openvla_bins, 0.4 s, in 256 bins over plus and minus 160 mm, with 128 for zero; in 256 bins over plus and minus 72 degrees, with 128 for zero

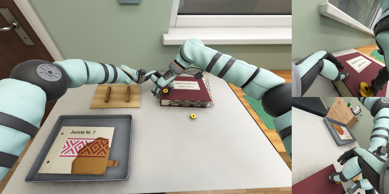R 74 -13 507, -1 64 77, -92 29 -25, 41, tips 16 9 105, 18 63 105, 3 63 105. L 91 -71 571, 81 56 19, -36 72 -60, 6, tips 15 -25 104, 14 -51 105, 6 -37 61. Base. Head -2 31. Camera 453, 1 -64 -77

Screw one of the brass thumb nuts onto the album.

118 122 133 128 128 128 88 127 132 128 128 128 128 128 128 128 128 128 128 128 128 128 18 128 128 128 128 128 128 128 128 128 128 128 128 128 128
